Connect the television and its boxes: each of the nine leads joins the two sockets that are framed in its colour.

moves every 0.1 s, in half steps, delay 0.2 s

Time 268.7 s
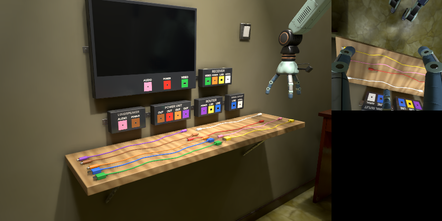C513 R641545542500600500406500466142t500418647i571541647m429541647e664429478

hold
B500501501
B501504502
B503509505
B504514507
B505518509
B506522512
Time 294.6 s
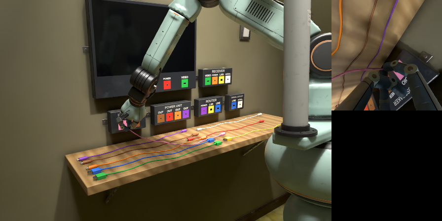C513 R461570489467581549455441567014t500529602i506496639m491497640e533450451

R498494500
R498498498
R496500498
R500502502
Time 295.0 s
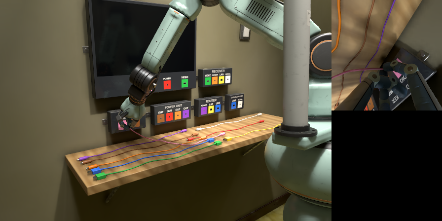C513 R461568489467581549455441567014t500529602i506496639m491497640e534449451

R505502506
R503500506
R496500502
R494500503
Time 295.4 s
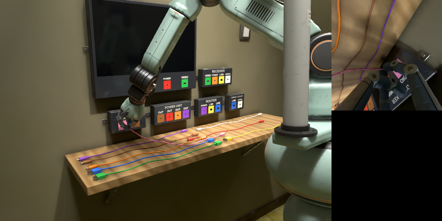C513 R461568490467581549455441567014t500529602i506496639m491497640e534449451

hold
hold
hold
R491500509502500502500
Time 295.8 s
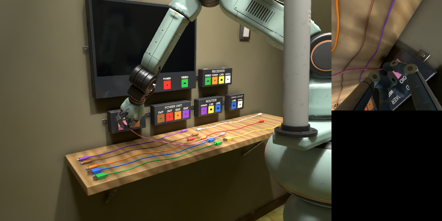C513 R461568490467581549455441567015t500529602i506496639m491497640e534450451

R485500514504500502500
R484498518504500504500
R484500518504500504500
R482500522504500504500
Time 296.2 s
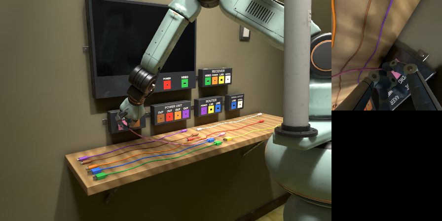C513 R459568491466580550455440566016t500529602i506494638m491494639e533451452

R482500524506500503500
R481500528506500503500
R479502528504500504500
R484504524
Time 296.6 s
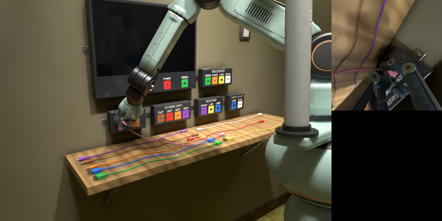C513 R458568493465578552456437564023t500529602i506487634m490488635e533452452

R486504521502500502500
R493506511502500502500
R502506498t500500501
R509506489
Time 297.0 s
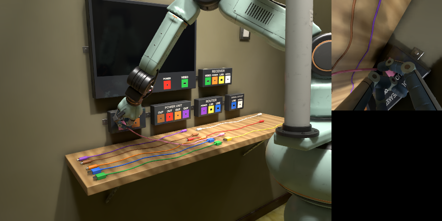C513 R457567494464577553457436563026t500529602i505485632m490485634e532453452

R511506485
R507504489
hold
R502502498
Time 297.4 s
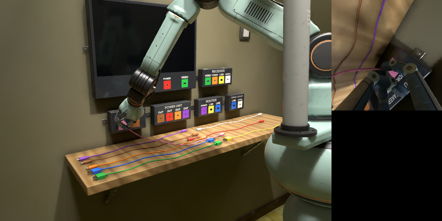C513 R458568492464576554458435563016t500529603i506494638m491494639e532451451

hold
Rt500500499i503503503m500502500
Ri514507503m489505499
Ri513506501
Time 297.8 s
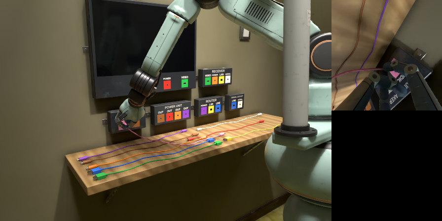C513 R459568491464576554458435563014t500529603i506496639m491497640e532451451

Ri513504500m489504498
Rt500500501i511509504m490509505
Ri504508505m496508506
Ri500507505m502506506
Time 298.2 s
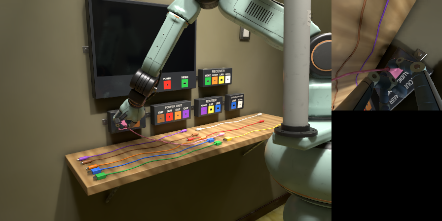C513 R459568491464576554458435563028t500529602i518502641m481502638e532451451

Ri497503503m503504504
Ri497501501m503502502
hold
hold
